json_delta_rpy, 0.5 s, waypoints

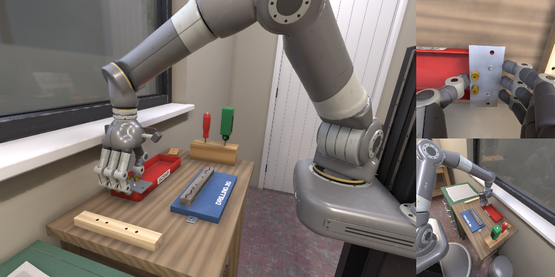R 615 170 900, 0 3 -100, 0 100 3, 52, tips 0 -39 176, 30 36 178, 0 36 178, -30 36 178. Camera 242 616 1200, 29 -91 -29, -95 -32 5

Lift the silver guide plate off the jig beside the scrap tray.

{"arm": {"position": {"x": -0.1, "y": 0.0, "z": 0.4}, "grip": 0.42, "thumb": {"thumb_x": 0.0, "thumb_y": -5.9, "thumb_z": 0.0}, "index": {"index_x": 0.0, "index_y": 6.2, "index_z": 0.0}, "middle": {"middle_x": 0.0, "middle_y": 6.5, "middle_z": 0.0}, "ring": {"ring_x": 0.0, "ring_y": 6.5, "ring_z": 0.0}}}
